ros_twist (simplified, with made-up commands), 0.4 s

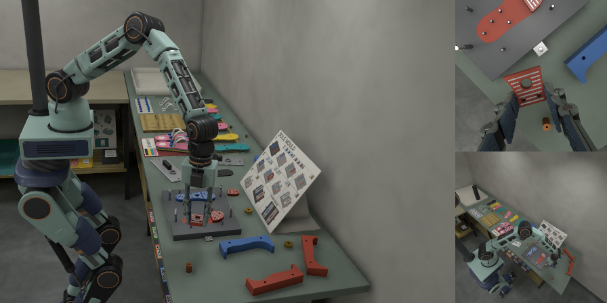R 400 -419 845, -1 -1 -100, 92 -39 0, 38. Base. Camera 169 -1477 1559, 25 87 -41, 97 -24 8

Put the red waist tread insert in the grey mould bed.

twist: {linear: {x: 0.032, y: 0.105, z: 0.001}, angular: {x: -0.01, y: -0.01, z: -1.11}}
gripper: {position: 0.027}
cmd_vel: {linear: {x: 0.000, y: 0.000}, angular: {z: 0.000}}
